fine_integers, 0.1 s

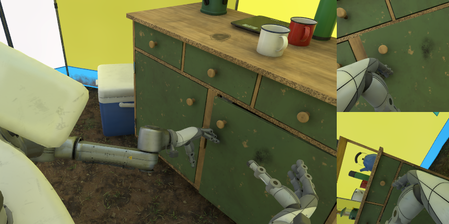R 555 -62 708, 48 86 17, 86 -43 -28, 104, tips 9 -10 133, 25 112 135, 7 113 135, -11 113 131. L 700 242 450, 48 -32 -82, -87 -4 -49, 104, tips 9 10 133, 25 -112 135, 7 -113 135, -11 -113 131. Camera 82 -225 1118, 56 62 -55, 76 -65 5
55540,-6198,70774,-14576,-5951,-14653,10370,876,-994,13308,2491,11223,13493,654,11267,13535,-1140,11306,13135,70033,24240,45004,-19890,20821,-8825,10370,877,993,13308,2481,-11226,13491,650,-11256,13531,-1128,-11307,13134

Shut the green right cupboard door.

55531,-6200,70816,-14553,-5957,-14665,10370,877,-993,13308,2491,11221,13493,655,11266,13535,-1140,11305,13136,71588,24366,44982,-19887,20773,-8830,10370,878,986,13311,2493,-11249,13484,651,-11252,13532,-1137,-11319,13131
